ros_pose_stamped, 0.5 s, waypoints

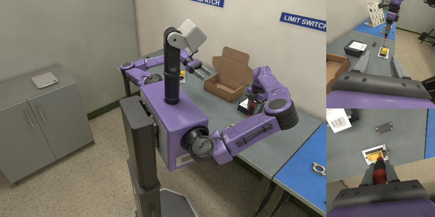R 510 -17 197, 1 0 -100, 19 -98 0, 30. L 411 300 260, 39 -85 -34, -91 -42 0, 58. Base. Camera -270 -679 942, 30 72 -62, 92 -39 -2
right_pose: {position: {x: 0.5102, y: -0.0174, z: 0.1971}, orientation: {x: -0.995, y: -0.098, z: -0.005, w: 0.000}}
right_gripper: {position: 0.0296}
left_pose: {position: {x: 0.4115, y: 0.2999, z: 0.2598}, orientation: {x: 0.689, y: -0.442, z: 0.484, w: 0.310}}
left_gripper: {position: 0.0578}
base: {forward: 0.0000, left: 0.0000, turn_left: 0.000}

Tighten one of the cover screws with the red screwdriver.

right_pose: {position: {x: 0.5074, y: -0.0189, z: 0.1912}, orientation: {x: -0.855, y: 0.518, z: -0.001, w: 0.000}}
right_gripper: {position: 0.0198}
left_pose: {position: {x: 0.4129, y: 0.3001, z: 0.2592}, orientation: {x: 0.689, y: -0.442, z: 0.483, w: 0.310}}
